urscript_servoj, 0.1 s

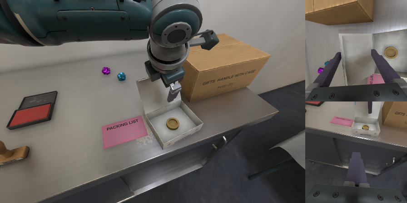R joints -31 50 -28 123 -136 17 -27, 213 -88 85, 49 66 -58, 80 -60 0, 0. L joints 49 21 -70 84 23 -82 -161, 443 126 98, 46 17 -87, -54 -73 -42, 80. Torso joints 746. Camera 172 34 332, 62 29 -73, 43 -90 0
servoj([-0.5395, 0.8645, -0.4899, 2.1464, -2.3792, 0.2995, -0.4638]) # right
rq_move(255) # right
servoj([0.8505, 0.3610, -1.2226, 1.4607, 0.4064, -1.4349, -2.8122]) # left
rq_move(0) # left
set_torso([0.746])

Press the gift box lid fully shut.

servoj([-0.5393, 0.8655, -0.4906, 2.1460, -2.3782, 0.2985, -0.4642]) # right
servoj([0.8383, 0.3194, -1.2526, 1.3674, 0.3580, -1.3796, -2.8039]) # left
